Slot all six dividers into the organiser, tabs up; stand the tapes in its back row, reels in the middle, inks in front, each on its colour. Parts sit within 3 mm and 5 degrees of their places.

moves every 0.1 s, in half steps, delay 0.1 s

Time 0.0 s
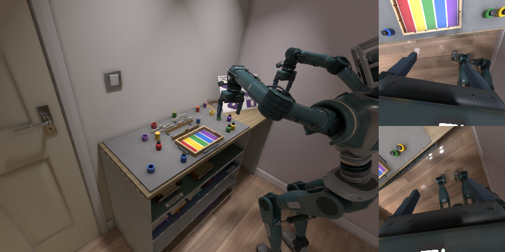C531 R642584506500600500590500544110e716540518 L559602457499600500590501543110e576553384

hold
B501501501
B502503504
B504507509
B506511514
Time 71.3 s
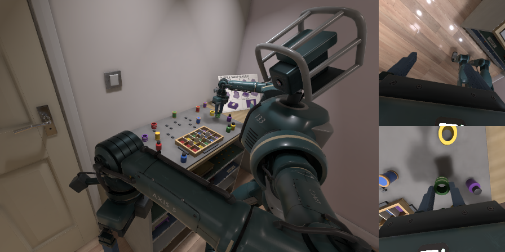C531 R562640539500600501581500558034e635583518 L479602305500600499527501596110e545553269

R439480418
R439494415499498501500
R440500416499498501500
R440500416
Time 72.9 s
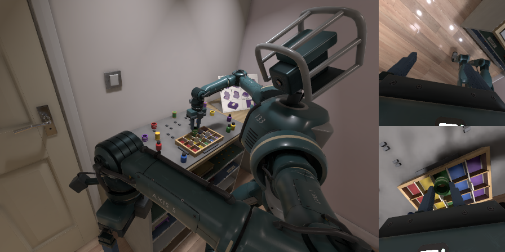C531 R521640480501600500580499559034e582570521 L479602305500600499527501596110e545553269

hold
hold
hold
R500506500
R499512501
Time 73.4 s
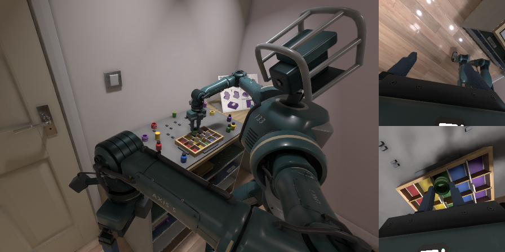C531 R521642480500600500580499560034e582571521 L479602305500600499527501596110e545553269

R499522501
R500530500e493504498
R500530500e493502498
R500522500
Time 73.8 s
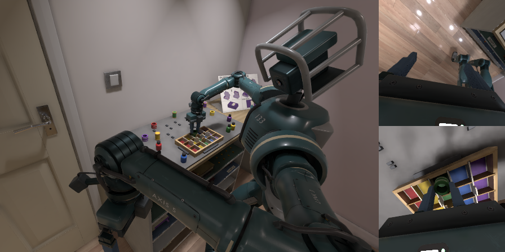C531 R521647480501600500580499560034e581572521 L479602305500600499527501596110e545553269

R501514501499500501500
R501506501499500501510
R500502500500500500508
hold
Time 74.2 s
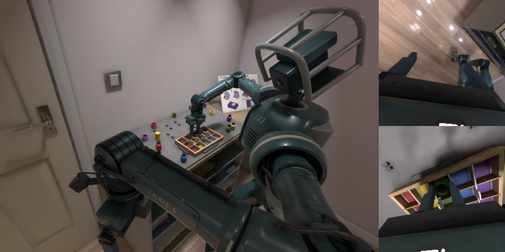C531 R521650481500600500580500560042e581573521 L479602305500600499527501596110e545553269

hold
hold
hold
R500486500
R500474500
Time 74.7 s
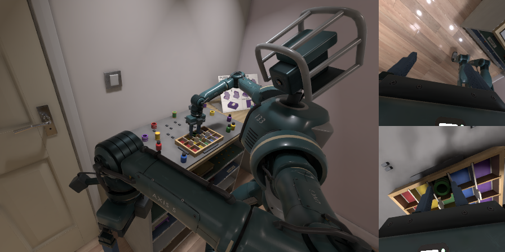C531 R521650480500600500580500560042e580573521 L479602305500600499527501596110e545553269

R494474503
R481480506501500501500
R455490516506498503500
R429498526507494505508
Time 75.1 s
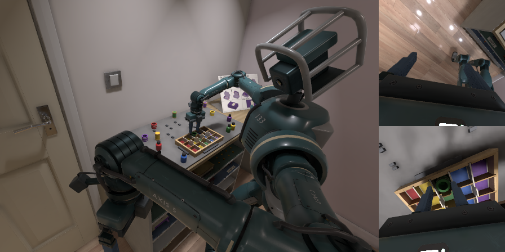C531 R519645481500600500580500560042e580571521 L479602305500600499527501596110e545553269

R409500534508492506500
R396500537511492509500e435492470
R392500538511494509500
R390498540511494509500
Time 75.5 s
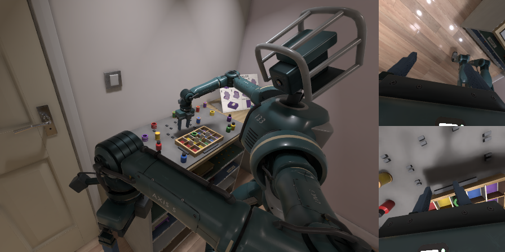C531 R500645488495600506577500563050e569570516 L479602305500600499527501596110e545553269

R392498541509492510500
R390500540511492512500
R390498540511492512500
R393498537511492509500
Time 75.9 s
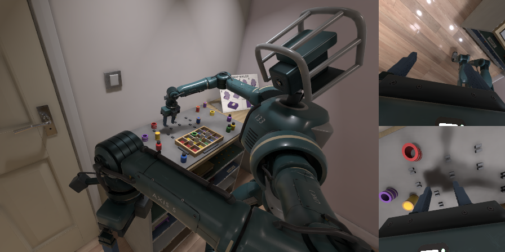C531 R477645496488598513574500567050e555573507 L479602305500600499527501596110e545553269

R411500532510494508500
R428502525507494507500
R454506518505496506500
R478512509504498504500
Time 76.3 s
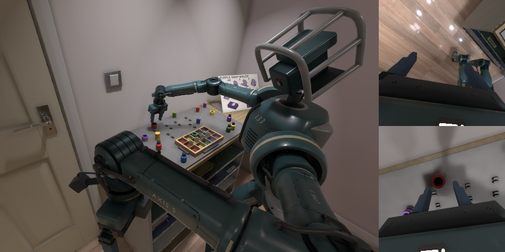C531 R457645503482597518571500571050e541578493 L479602305500600499527501596110e545553269

R493510504
hold
hold
hold
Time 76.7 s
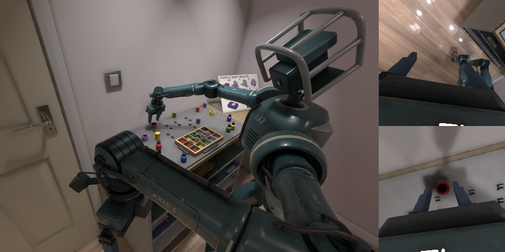C531 R454646504480596519570500571050e539580490 L479602305500600499527501596110e545553269

R500510500
R500520500
R499522499
R499516499
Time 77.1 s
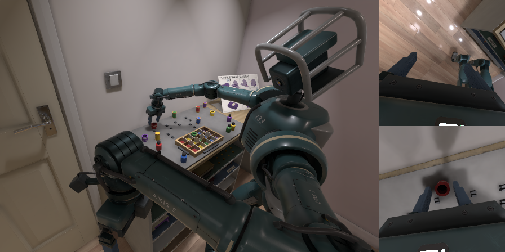C531 R454649504480596519570500571050e539581490 L479602305500600499527501596110e545553269

hold
hold
R500500500500500500460
R500500500500500500460
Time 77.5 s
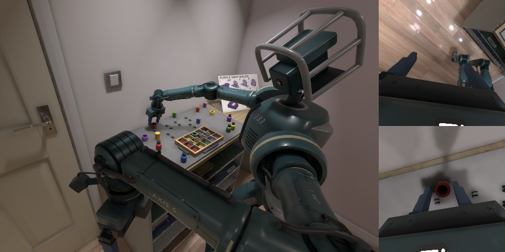C531 R454651504480596519570500571050e539582490 L479602305500600499527501596110e545553269

R500500500500500500460
R500500500500500500463
hold
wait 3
R506486495
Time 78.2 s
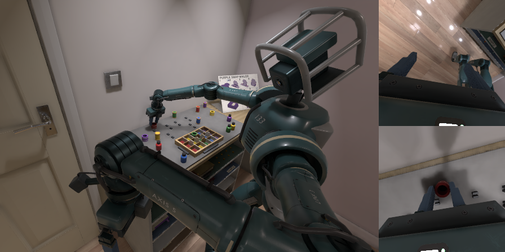C531 R454651504480596519570500571034e539582490 L479602305500600499527501596110e545553269

R516470488500502500500
R535452471500504500500
R558444453499506499500
R575460440499508499500e548448551
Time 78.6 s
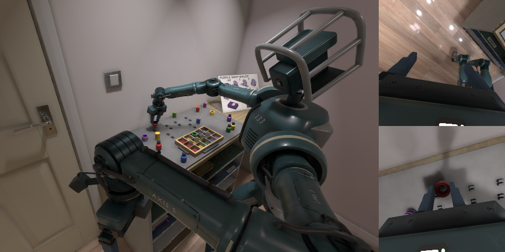C531 R458645501480596520571500571034e543577495 L479602305500600499527501596110e545553269

R584484432499508499500e546460542
R587498426499508499500e542472535
R587500426499508499500e534478526
R589500425499508499500
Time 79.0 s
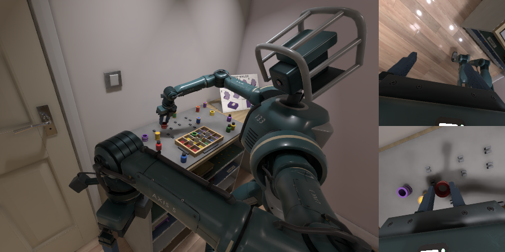C531 R475639487481596521575500567034e553568505 L479602305500600499527501596110e545553269

R589502428501510499500
R583502431501508499500
R575502437499508499500
R555502453
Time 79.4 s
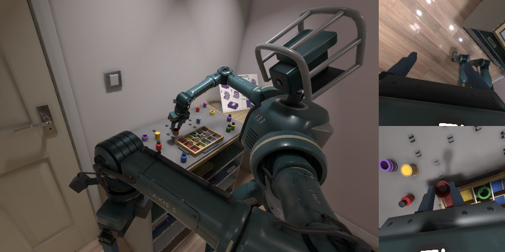C531 R494639471482596522578500562034e557565508 L479602305500600499527501596110e545553269

R535504471499504499500
R518508484
R506512495
R501510499
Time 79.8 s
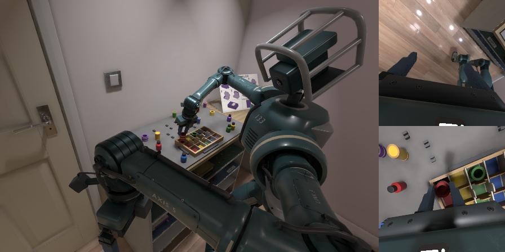C531 R503640464483596522580500559034e557565508 L479602305500600499527501596110e545553269

hold
hold
hold
R499506499
R499514499
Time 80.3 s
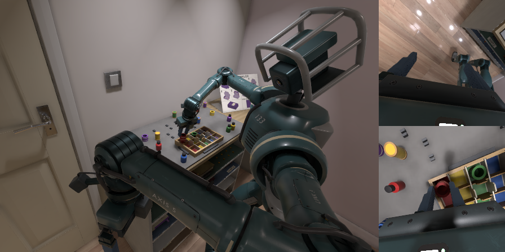C531 R503641464484596522580500559034e557565508 L479602305500600499527501596110e545553269

R500524500
R500530500
R500528500501500501500
R500524500
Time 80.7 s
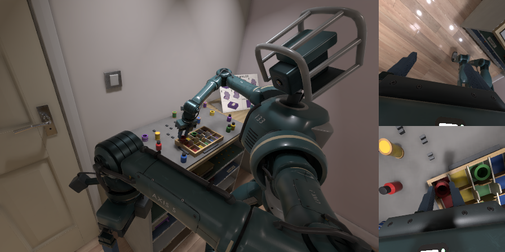C531 R503646464484596522580500559034e556568508 L479602305500600499527501596110e545553269

R500514500
R500506500500500500510
R500502500500500500507
hold
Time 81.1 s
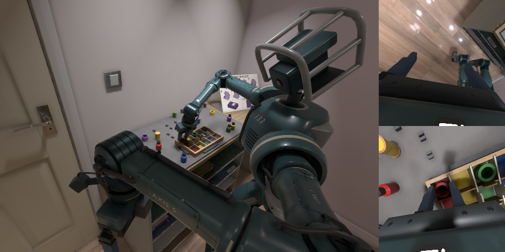C531 R503649464483596523580500559034e555569507 L479602305500600499527501596110e545553269

hold
hold
hold
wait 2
R500488500
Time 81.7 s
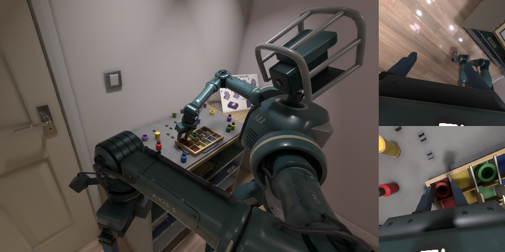C531 R503649464483596523580500559041e555569507 L479602305500600499527501596110e545553269

R497474500
R483456502500498500500e502470496
R466446504500496500509e496468490
R439460504500496500500
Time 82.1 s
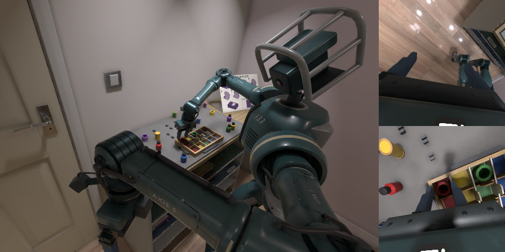C531 R500642464483596522580500560041e555564506 L479602305500600499527501596110e545553269

R416482506499494499500
R402494508499492499500
R396498510500490500500
R395500509501490501500
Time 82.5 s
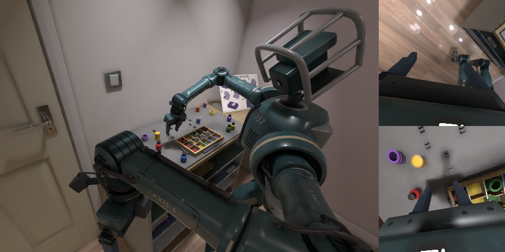C531 R485638465483596521577500563050e549565501 L479602305500600499527501596110e545553269

R395502509501492501500
R398506509501492501500
R403514509500492503500
R418528507500492503500
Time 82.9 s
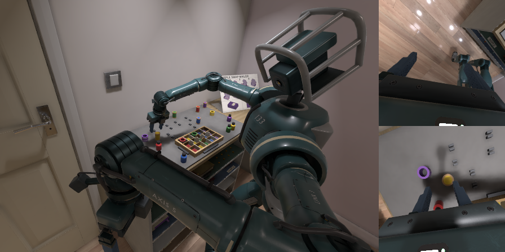C531 R462639467482596520573499568050e538570489 L479602305500600499527501596110e545553269

R435538505501494501500
R462532502
R482520500
R493508501
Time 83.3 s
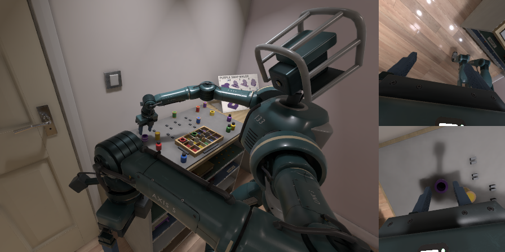C531 R448646468481596519570500571050e531579474 L479602305500600499527501596110e545553269

R499504501500498500500
hold
hold
R500510500
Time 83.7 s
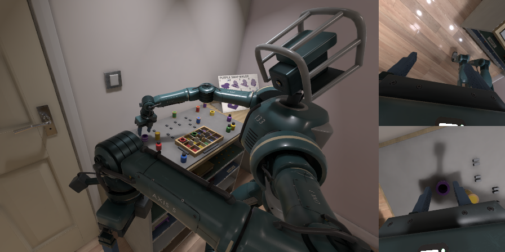C531 R447646468481596519570500572050e531580473 L479602305500600499527501596110e545553269

R501520499
R501522499
R501516499
R500508500
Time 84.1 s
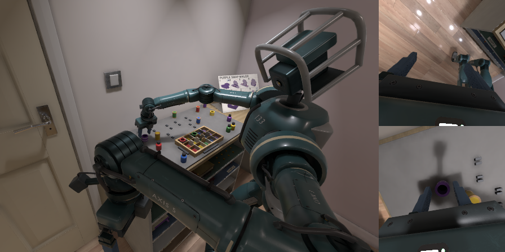C531 R448650468481596519570500572050e530582473 L479602305500600499527501596110e545553269

hold
hold
R501500499500500500460
R500500500500500500460
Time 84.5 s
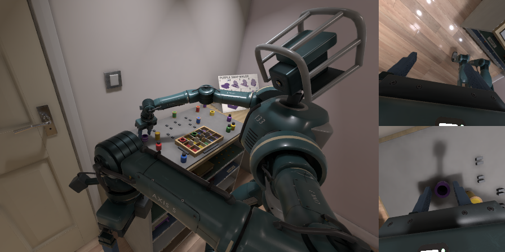C531 R448651468481596519570500572050e530582473 L479602305500600499527501596110e545553269

R500500500500500500460
R500500500500500500464
hold
hold
